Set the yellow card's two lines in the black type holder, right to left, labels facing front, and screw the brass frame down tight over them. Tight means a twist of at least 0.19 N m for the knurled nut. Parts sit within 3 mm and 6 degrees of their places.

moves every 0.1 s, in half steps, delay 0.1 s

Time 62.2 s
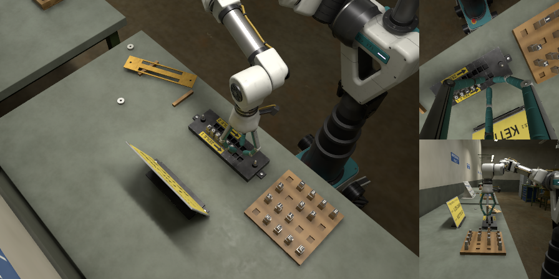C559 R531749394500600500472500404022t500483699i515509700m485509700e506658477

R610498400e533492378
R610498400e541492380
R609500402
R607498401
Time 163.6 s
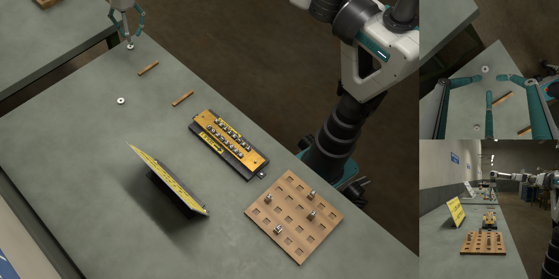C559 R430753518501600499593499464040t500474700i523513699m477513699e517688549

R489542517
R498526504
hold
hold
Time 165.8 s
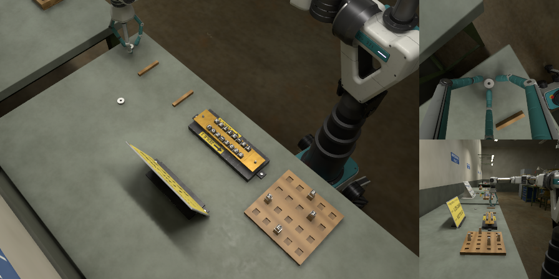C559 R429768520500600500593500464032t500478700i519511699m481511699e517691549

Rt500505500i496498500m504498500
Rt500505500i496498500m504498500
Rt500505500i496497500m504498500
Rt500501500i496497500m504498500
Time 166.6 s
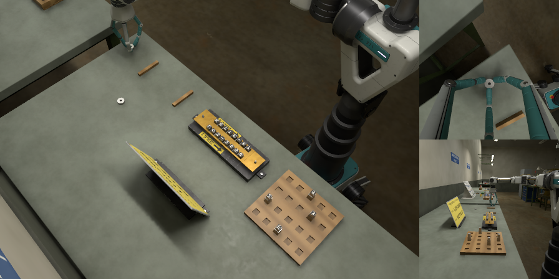C559 R429768520500600500593500464021t500484699i515509699m485509699e517691549

Rt500508497i490494496
hold
hold
R503476499
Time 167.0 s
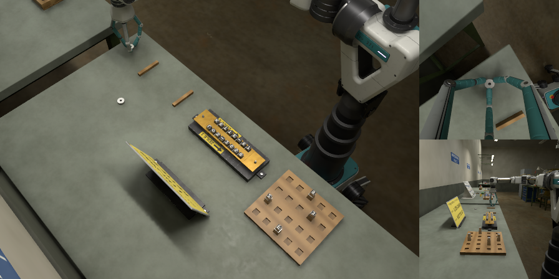C559 R429768520500600500593500464020t500485699i514509699m485509699e517691549

R504454497
R504420497500496500500
R510398494500490500500
R526396470500474500500
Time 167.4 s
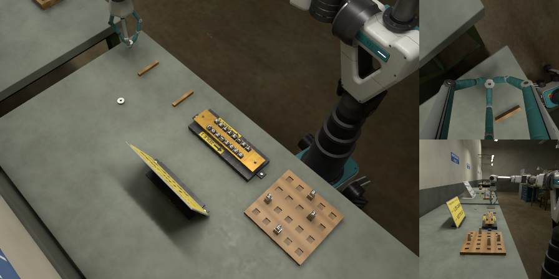C559 R429758520500600500594500466020t500485699i514509699m485509699e517689549

R547410445500456500500e504478506
R569442420500442500500
R581468404501436498500
R589488397501436498500
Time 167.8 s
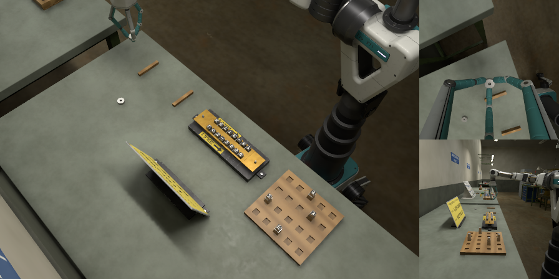C559 R436747511499600500599501489020t500485699i514509699m485509699e519687551

R589496392501436498500
R590498390498434499500
R592496391498434499500
R591496393498434499500e493494492
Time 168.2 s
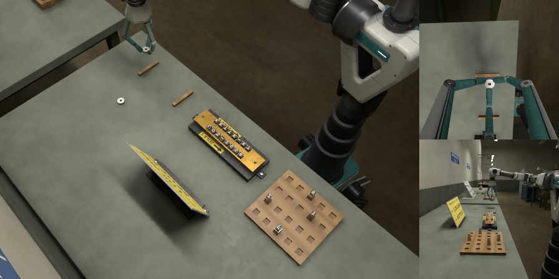C559 R452746491500600500595500530020t500485699i514509699m485509699e520687552

R591496393500436500500
R590498390499436497500
R590498390499436497500
R589498392499436497500
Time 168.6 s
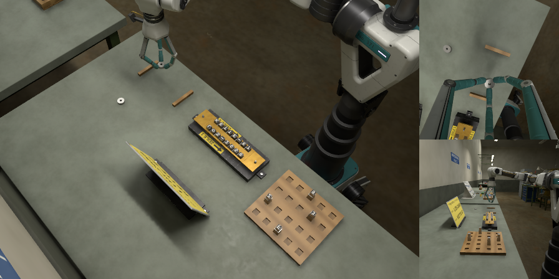C559 R466746473500600500578500563020t500485699i514509699m485509699e517686549

R589496392498434499500
R591496393500434500500e469492454
R591498393500436500500e469486449
R589498392500442500500
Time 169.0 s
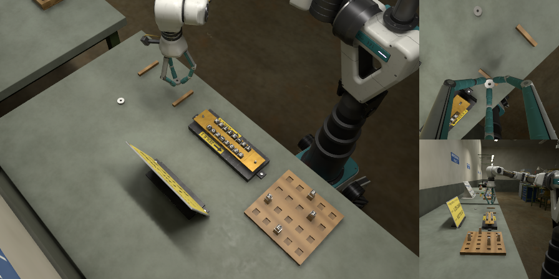C559 R479746458500600500553500585020t500485699i514509699m485509699e514686543

R588496394498452499500
R584500403498468499500t500507498m511494496
R571506415
R555516434
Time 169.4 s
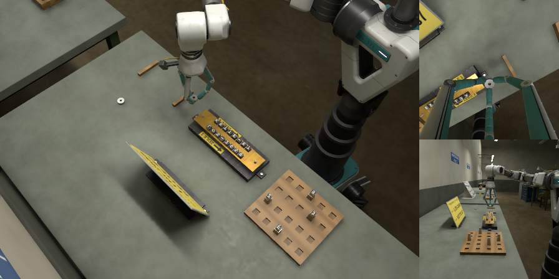C559 R494747439500600500529500596020t500485699i515509699m485509699e506683529

R538526454
R523534476e495508488
R512532490
R505522498
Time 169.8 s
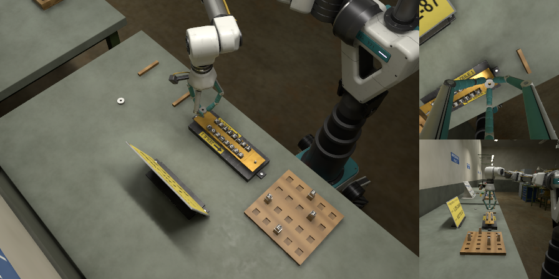C559 R499751434500600500529500596020t500485699i515509699m485509699e505684525

hold
hold
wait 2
R504504497
R502508496
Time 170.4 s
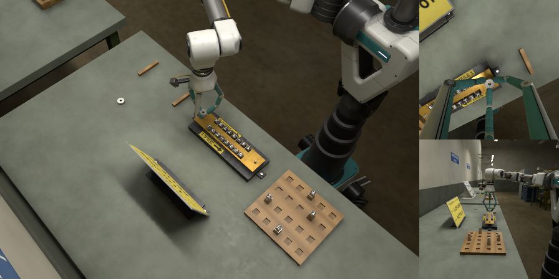C559 R499753434500600500529500596020t500485699i515509699m485509699e505685525

R502514496
R501514498
R503510499
hold
